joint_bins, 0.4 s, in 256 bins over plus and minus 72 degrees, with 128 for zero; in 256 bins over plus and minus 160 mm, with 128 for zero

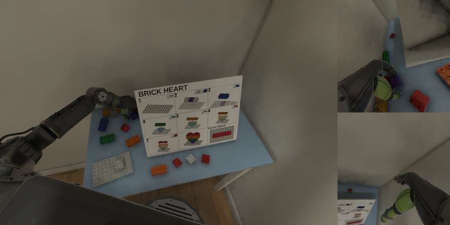R joints 109 17 -59 65 -117 104 -140, 585 -109 550, -1 0 -100, 100 0 -1, 96, tips 15 -12 123, 21 106 124, 4 106 125, -13 107 122, -28 104 102. L joints 20 50 -29 87 72 -52 -33, 484 310 22, 0 0 -100, -74 67 0, 42, tips 15 -18 124, 24 -75 125, 6 -76 125, -10 -40 66, -22 -39 59. Torso joints 472. Base. Camera 95 20 651, 58 15 -80, 25 -97 0

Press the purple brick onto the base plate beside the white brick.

128 128 128 128 128 128 128 255 128 128 128 128 128 128 128 128 128 128 128 128 128 128 128 128 128 128 128 128 128 128 73 128 122 128 128 136 128 128 135 128 128 128 128 128 128 128 128 128 128 128
